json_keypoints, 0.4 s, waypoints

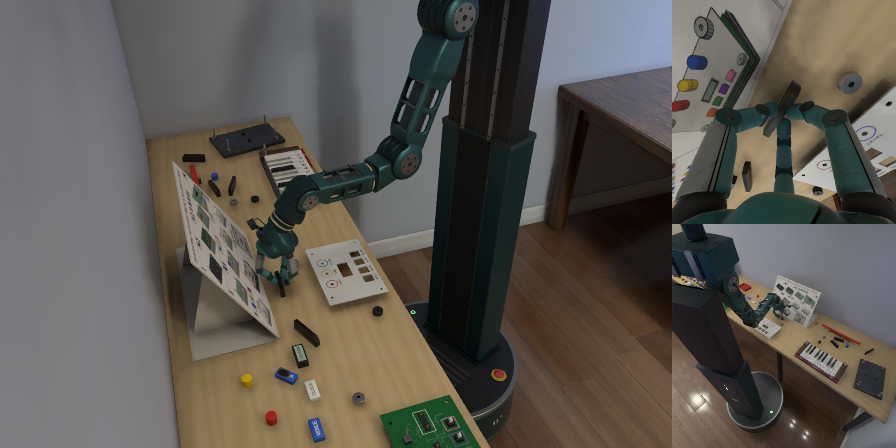R 526 -83 29, 0 -1 -100, -92 39 0, 11, tips 0 -16 152, 11 6 151, -11 6 151. Base. Camera 1091 861 954, -50 -64 -58, -77 64 -3
{"arm": {"points": [526.0, -82.5, 149.0, 540.3, -89.2, 29.1, 512.0, -77.1, 29.0], "thumb": [0.0, -16.4, 152.3], "index": [10.8, 6.2, 150.6], "middle": [-10.6, 6.1, 150.7]}, "base": [0.0, 0.0, 0.000]}

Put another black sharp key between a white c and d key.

{"arm": {"points": [526.5, -82.7, 161.0, 535.3, -87.1, 41.0, 516.9, -79.2, 41.0], "thumb": [0.0, -8.2, 148.6], "index": [3.1, 2.1, 146.5], "middle": [-3.3, 2.3, 146.7]}, "base": [0.1, 0.0, -0.001]}
